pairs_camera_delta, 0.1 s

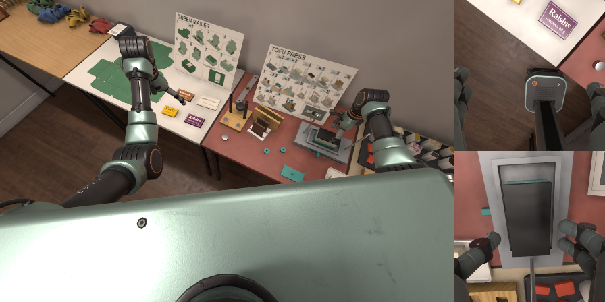R 504 -85 804, 3 40 92, 45 -82 34, 65, tips 0 -41 145, 12 41 146, -12 41 147. L -253 -192 699, 0 40 92, 99 -10 4, 126, tips 0 75 145, 12 -74 147, -12 -74 147. Base. Camera 832, 0 -39 -92

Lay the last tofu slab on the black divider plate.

R: position x=+34 y=+7 z=-15 rotation rx=-1.2 ry=+1.9 rz=+0.4 grip=-9 thumb thumb_x=+0 thumb_y=+4 thumb_z=+0 index index_x=+0 index_y=-3 index_z=+0 middle middle_x=+0 middle_y=-3 middle_z=+0 | L: position x=+0 y=+0 z=+0 | base forward=+0 left=+0 turn_left=+0.0
